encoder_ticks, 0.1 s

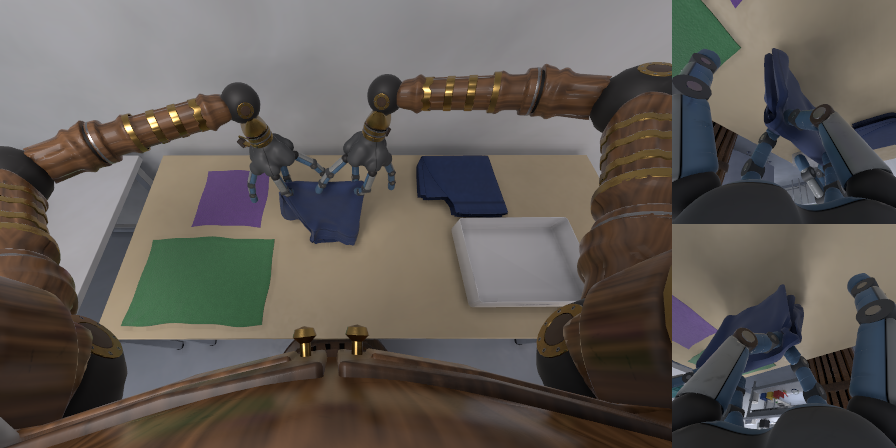R joints 39 86 -106 108 96 -71 -125, 577 -79 1035, -19 17 -97, -97 -20 15, 4, tips 0 -12 178, 115 0 177, 0 11 175, -116 0 177. L joints 49 75 -99 112 85 -78 -108, 582 122 1034, -11 -24 -97, 98 14 -15, 3, tips 0 10 176, 115 0 177, 0 -12 176, -115 0 177. Torso joints 480. Base. Camera 103 -1 1705, 46 -2 -89, -3 -100 0
2493,3029,842,3275,3136,1245,628,4,0,-12,178,115,0,177,0,11,175,-116,0,177,2610,2906,926,3323,3014,1158,815,3,0,10,176,115,0,177,0,-12,176,-115,0,177,480,0,0,2048

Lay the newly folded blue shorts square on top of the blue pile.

2508,3046,867,3288,3151,1232,625,0,0,14,159,116,0,177,0,-21,150,-116,0,177,2601,2924,949,3337,3024,1145,837,0,0,-13,159,116,0,176,0,22,149,-115,0,177,480,0,0,2048
